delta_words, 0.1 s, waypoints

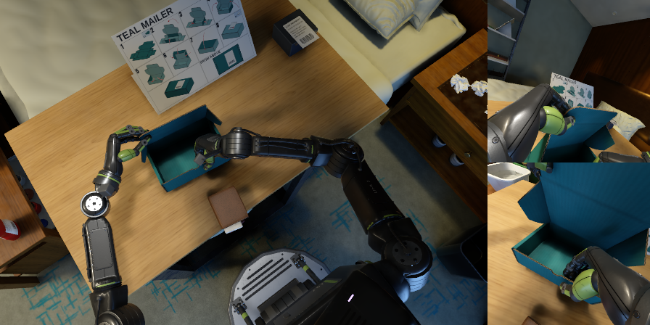R -119 1041 332, -20 92 -33, -56 17 81, 15, tips 15 31 124, 21 60 126, 4 61 126, -13 61 122, -28 64 109. L -260 888 361, 76 31 57, 48 34 -81, 0, tips 14 -39 124, 18 -52 125, 4 -53 124, -13 -52 121, -28 -51 109. Base. Camera 1125, 0 95 30, 100 -1 0

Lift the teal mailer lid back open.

R left 1 close 9t500504500i500493500m500494500r500494500l500495500 L left 1 down 4 tipaway 0t498481492i502521490m500502500r500502499l501500501 B500500500
